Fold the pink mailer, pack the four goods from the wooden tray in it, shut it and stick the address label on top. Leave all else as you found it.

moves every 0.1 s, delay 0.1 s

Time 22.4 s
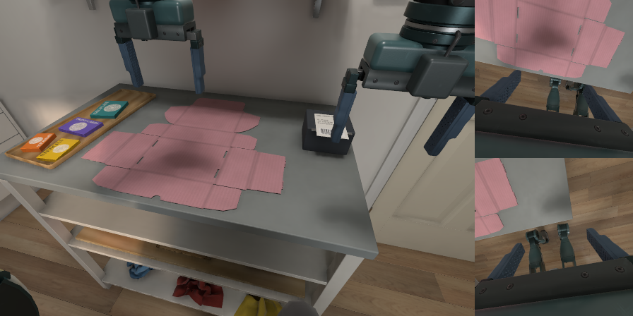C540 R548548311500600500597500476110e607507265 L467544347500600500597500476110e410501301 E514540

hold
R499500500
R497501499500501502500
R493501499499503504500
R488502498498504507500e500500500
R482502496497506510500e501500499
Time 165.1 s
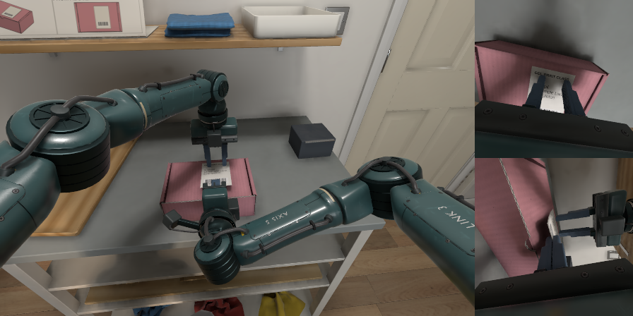C538 R485599348490522597498402522000e561568314 L483602368500600500599500510030e450539302 E492538

R500498499 L500507500
R499496500 L500506500
hold
hold
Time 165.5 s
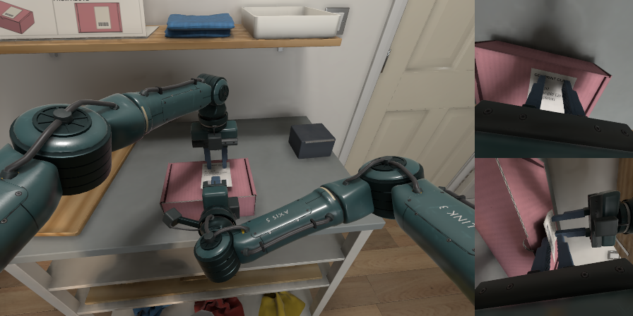C538 R485598348490522597498403522013e562568314 L483604369500600501599500510030e450541302 E492538

R500500499
hold
R500500500
R501499494499500500500 L500506500
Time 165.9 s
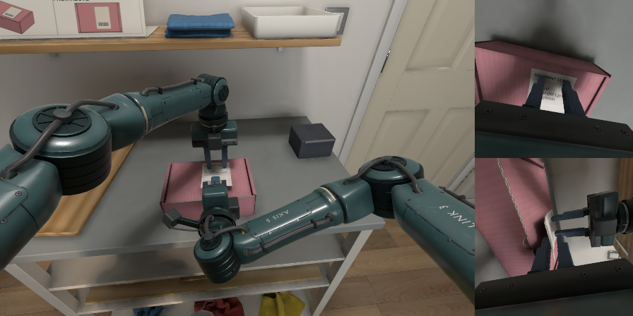C538 R485598348490522597498403522013e562568314 L483604369500600501599500510030e450541302 E492538

R502498485497500500500 L500507500
R503496479495500499500e499498501
R506494478492500499500 L500506500
R522490489488500499500 L500499499
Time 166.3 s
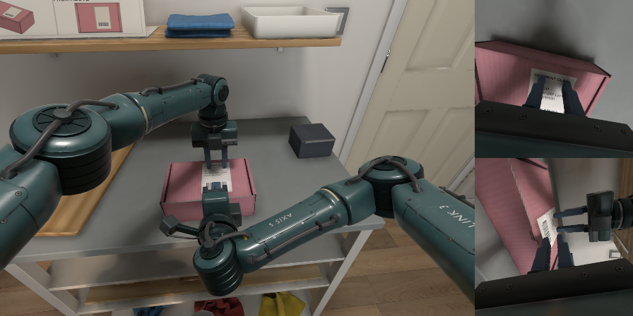C538 R486596340489528595497404528013e562568314 L483604369500600501599500510030e450541302 E492538

R540487501484500498537 L500492497
R548486509483501498500 L502493487
R547487511484501499500e556476487 L502500478
R544489514485500499500e553476482 L500509484
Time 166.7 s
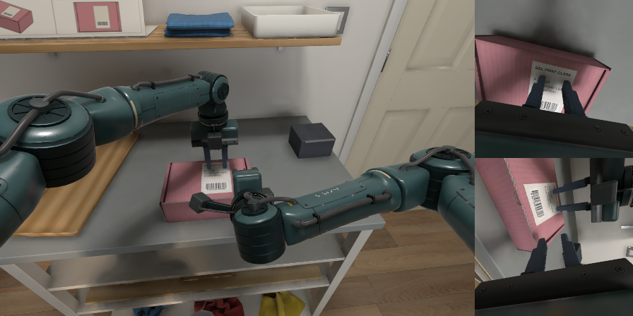C538 R503591341491549587495413549031e578562312 L484602365500600500599500510030e446538302 E492538

R543491516485500498500e548478479 L500512495
R543493517485500498500e541480477 L500509499
R542492518485501498500e537480477 L500507499
R542492518485501499500e530483477 L501499498
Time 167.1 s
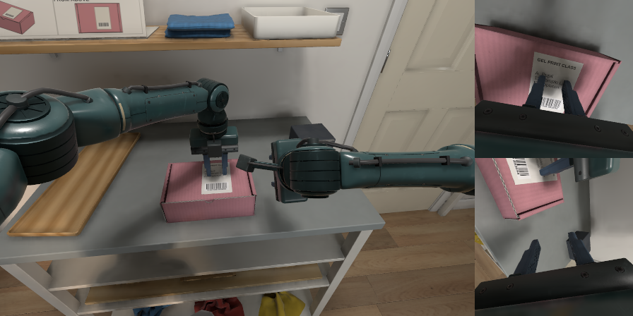C538 R522587348492567573492426567050e600553304 L484604362500600501599500510030e440537302 E492538

R539493517486500499500 L501491496
R524495510491500499500 L501492487
R508498502 L501501478
L500510484e490496500
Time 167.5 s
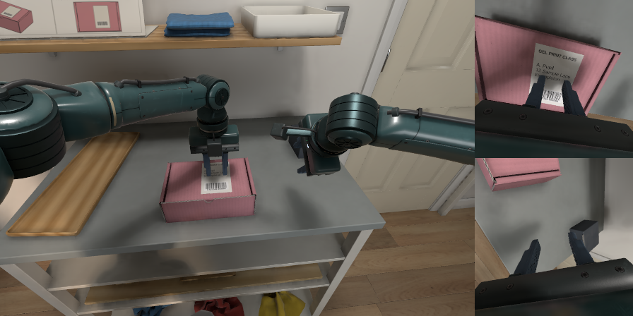C538 R535583353493579561492438578050e610547295 L484602358500600500599500510030e438534302 E492538

R500501500500500500500 L501513495
L501509500
L501507500499500500500
L501499499
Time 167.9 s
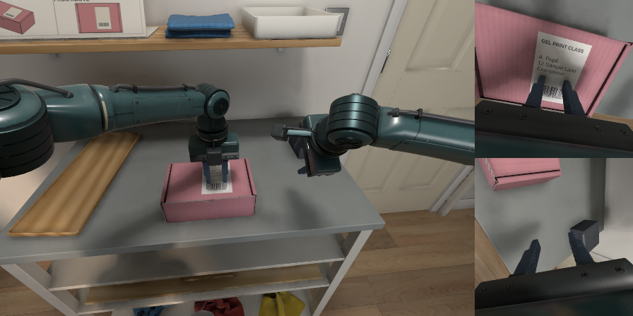C538 R535584353493579561492438578050e610547295 L485604355500600501599499510030e435534302 E492538

L502491496
L502492486
L502500478
L501510485
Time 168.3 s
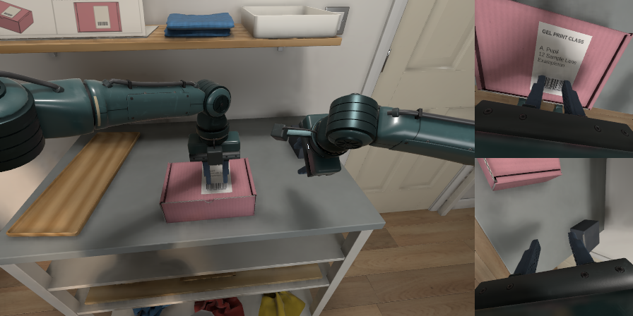C538 R535584353493579561492438578050e610547295 L485602351500600500599500510030e433532301 E492538

L500514496
L500510500
L500507500
L500498500e501495499
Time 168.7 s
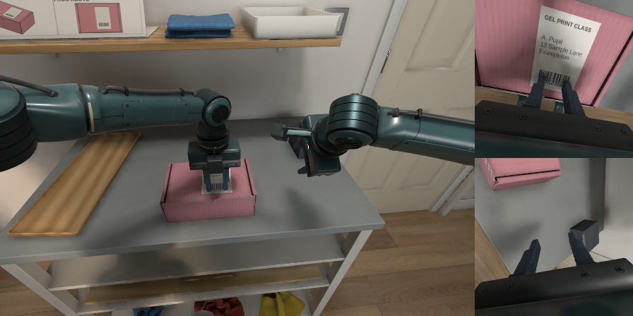C538 R535584353493579561492438578050e610547295 L486604349501600501599499510030e431532301 E492538

L499487499499500501520
L493474493
L484468487
L469473487
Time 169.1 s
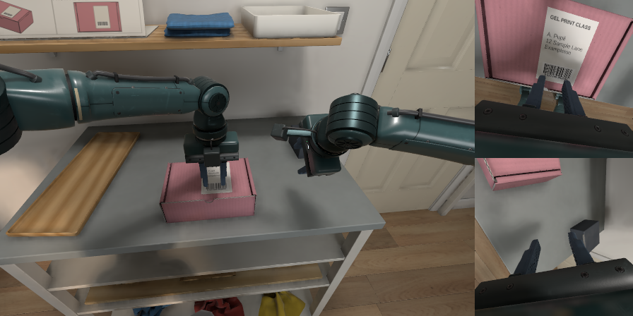C538 R535584353493579561492438578050e610547295 L483597346500600500599500510030e429528299 E492538

L457482489e460485484
L452486490e460487482
L452486490e461491480
L452485490e462493478
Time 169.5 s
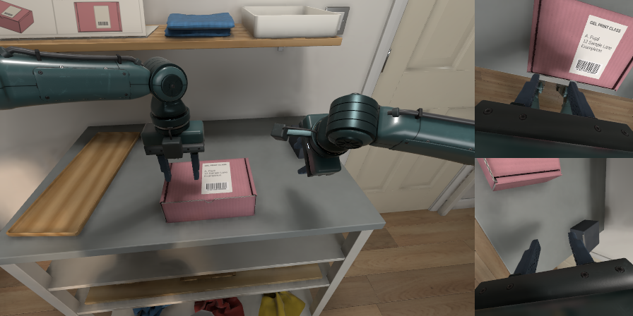C538 R535584353493579561492438578050e610547295 L465588341500600500599500510050e413521293 E492538

L453486490e464496477
L452486490e466496475
L455487491e470497475
L472492494
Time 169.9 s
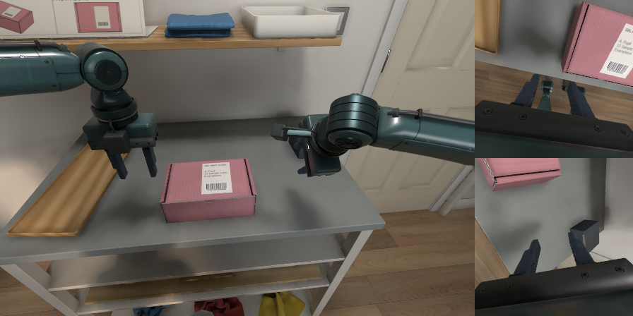C538 R535584353493579561492438578050e610547295 L444582337500600501599500510050e396518282 E492538

hold
hold
L501500501
hold
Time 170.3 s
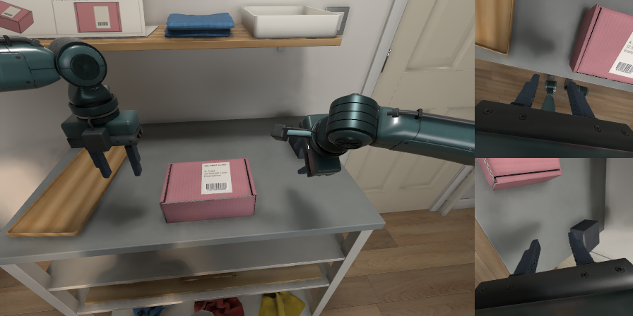C538 R535584353493579561492438578050e610547295 L439581335500600500599500510050e392518278 E492538

L500500500
hold
hold
hold
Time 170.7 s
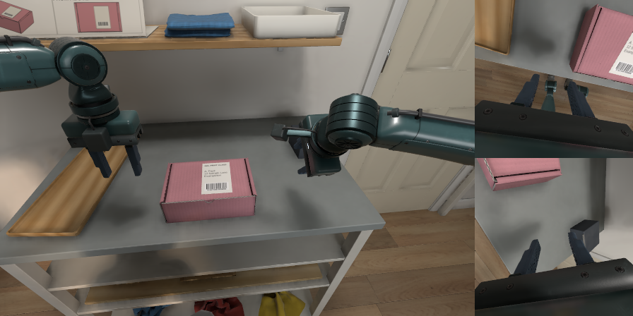C538 R535584353493579561492438578050e610547295 L439581335500600500599500510050e392518278 E492538

hold
hold
hold
hold
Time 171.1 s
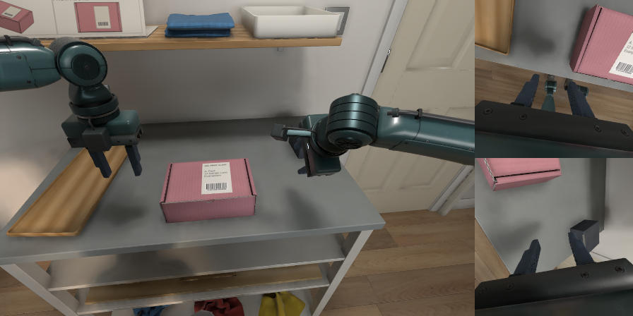C538 R535584353493579561492438578050e610547295 L439581335500600500599500510050e392518278 E492538

done
